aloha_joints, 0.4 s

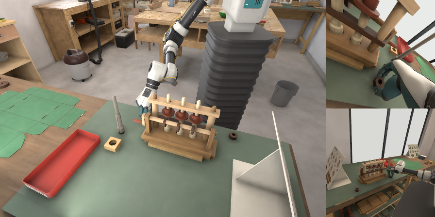R joints -6 36 88 13 -51 39, 409 -503 33, 1 0 -100, 86 -52 0, 27, tips 15 25 124, 24 66 125, 6 68 125, -10 40 59, -21 40 54. Torso joints 447. Base. Camera 1037 -431 607, -76 0 -65, -1 100 1
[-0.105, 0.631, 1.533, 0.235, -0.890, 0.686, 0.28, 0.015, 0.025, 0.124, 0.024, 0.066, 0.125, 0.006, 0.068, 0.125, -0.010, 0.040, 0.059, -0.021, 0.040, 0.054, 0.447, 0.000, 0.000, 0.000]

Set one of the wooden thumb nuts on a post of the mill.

[-0.137, 0.722, 1.651, 0.302, -0.966, 0.725, 0.13, 0.016, 0.038, 0.121, 0.023, 0.060, 0.123, 0.006, 0.061, 0.123, -0.010, 0.041, 0.056, -0.021, 0.042, 0.051, 0.447, 0.000, 0.000, 0.000]
